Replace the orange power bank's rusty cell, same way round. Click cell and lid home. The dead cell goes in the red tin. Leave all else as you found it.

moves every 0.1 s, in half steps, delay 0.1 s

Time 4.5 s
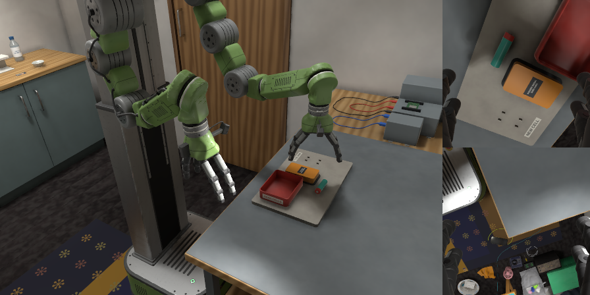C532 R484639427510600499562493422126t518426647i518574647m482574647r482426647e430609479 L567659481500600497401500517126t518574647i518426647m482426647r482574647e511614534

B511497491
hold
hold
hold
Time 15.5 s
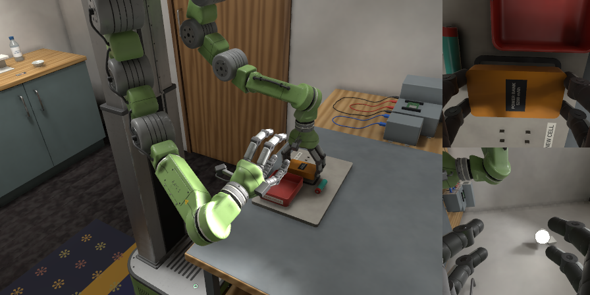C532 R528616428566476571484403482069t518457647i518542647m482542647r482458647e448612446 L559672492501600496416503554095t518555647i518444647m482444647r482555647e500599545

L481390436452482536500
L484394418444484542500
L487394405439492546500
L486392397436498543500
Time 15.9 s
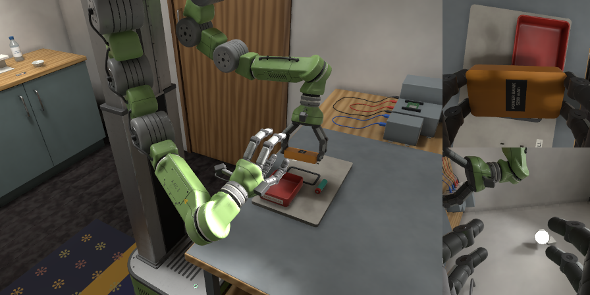C532 R527616428566476571484403482069t518457647i518542647m482542647r482458647e448612446 L555652480481592465410498544095t518555647i518444647m482444647r482555647e503593545

L479392396436508539500
L468394396435516537500
L456400404437522536500
L448412416442526532500
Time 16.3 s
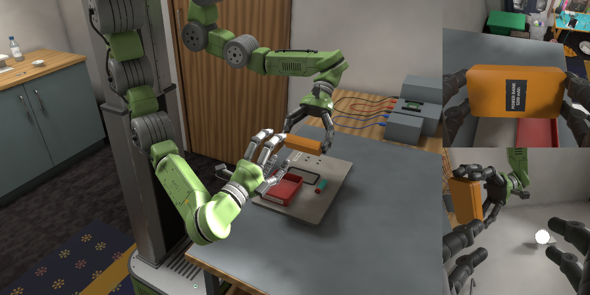C532 R527616428566476571484403482069t518457647i518542647m482542647r482458647e448612447 L549625454451553430416493553095t518555647i518444647m482444647r482555647e514589538

L453432431457524521500
L461452445472520510500
L476474469
L491490489494502502500
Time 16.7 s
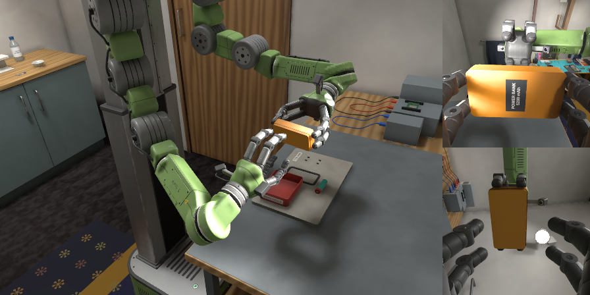C532 R527616428566476571484403482069t518457647i518542647m482542647r482458647e448612447 L539612441434526429427499568095t518555647i518444647m482444647r482555647e519587531

L496498500498500501500
hold
L497502499
hold
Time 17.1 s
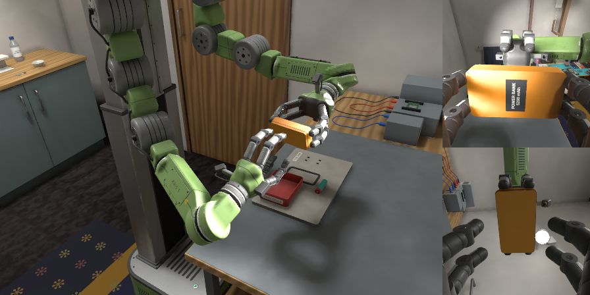C532 R527616428566476571484403482069t518457647i518542647m482542647r482458647e448612447 L539611441434525429427500568095t518555647i518444647m482444647r482555647e519587531

R503500503
R514494518499500498500
R524490529
R528488534499500498500
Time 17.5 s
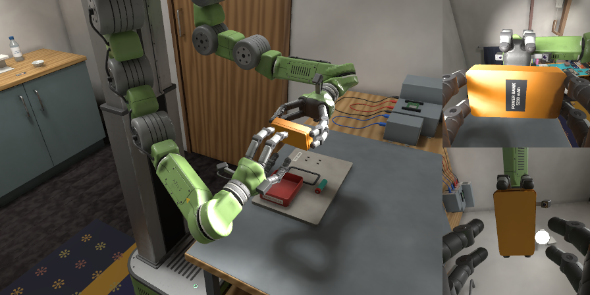C532 R530615431566476571483403483069t518457647i518542647m482542647r482458647e448612449 L539611440434525429427500568095t518555647i518444647m482444647r482555647e519587531

R525490528
R515496520
R507498510
hold
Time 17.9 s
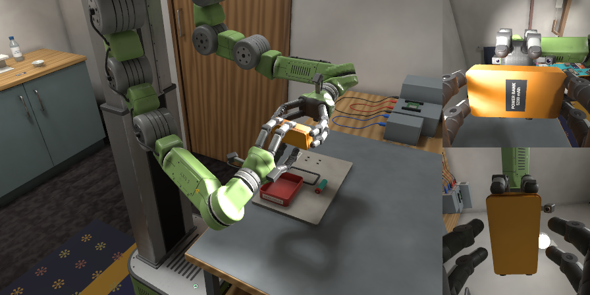C532 R535612436566476571483403483069t518457647i518542647m482542647r482458647e449612451 L539611441434525429427500568095t518555647i518444647m482444647r482555647e519587531

R497502499
hold
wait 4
R496502500
hold
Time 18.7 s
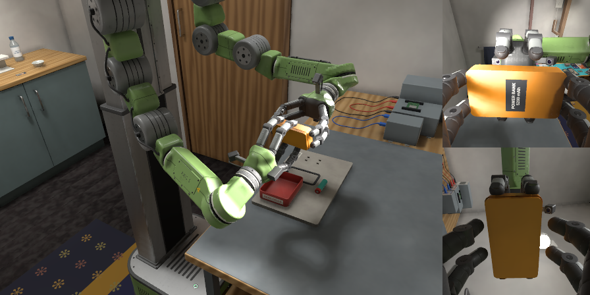C532 R535612437566476571483403483069t518457647i518542647m482542647r482458647e448612452 L539611441434525429427500568095t518555647i518444647m482444647r482555647e519587531

hold
R497502499
Rt500502500i500498500m500498500r500502500
Rt500505500i500495500m500495500r500505500
hold
Rt500505500i500495500m500495500r500505500
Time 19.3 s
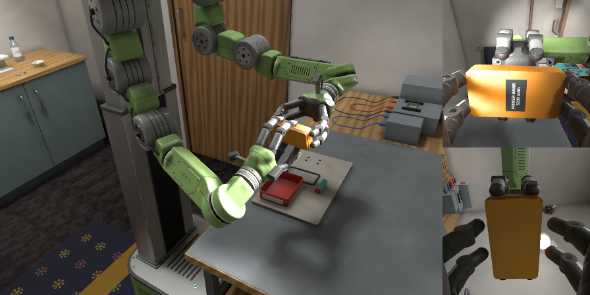C532 R535612437566476571483403483066t518459647i518541647m482541647r482459647e448612452 L539611441434525429427500568095t518555647i518444647m482444647r482555647e519587531

Rt500505500i500495500m500495500r500505500
Rt500505500i500495500m500495500r500505500
Rt500499500i500495500m500495500r500500499
Rt500508498i500489498m500489498r500511498
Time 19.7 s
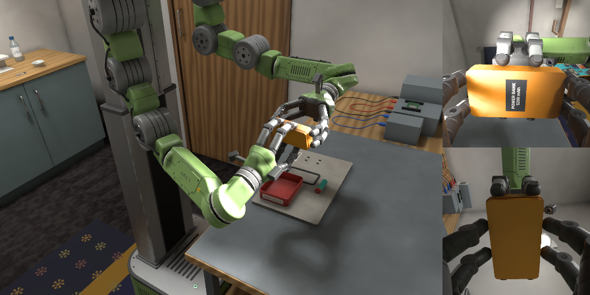C532 R535612437566476571483403483056t518463647i518535647m482535647r482463646e448612452 L539611441434525429427500568095t518555647i518444647m482444647r482555647e519587531

Rt500530491i500461486m500461486r500540486
Rt500548477i500442465m500442465r500561465
Rt500552471i500437454m500437454r500566454
hold
Rt500550472r500564455
Ri500437455m500437455
Ri500437456m500437456r500564456
hold
L502500504
L506498508
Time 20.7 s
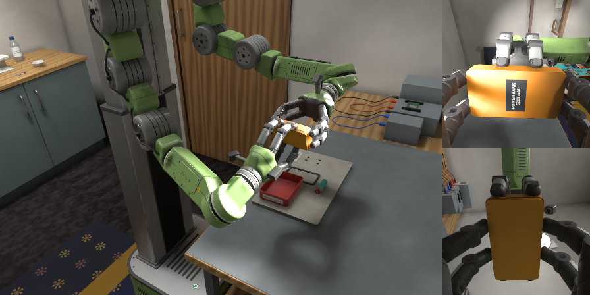C532 R536612437566476571483403483051t518466646i518533646m482533646r482466646e448612452 L539611440434525429427500568095t518555647i518444647m482444647r482555647e519587531

L510496513
L513494516
L514494518
L518494521
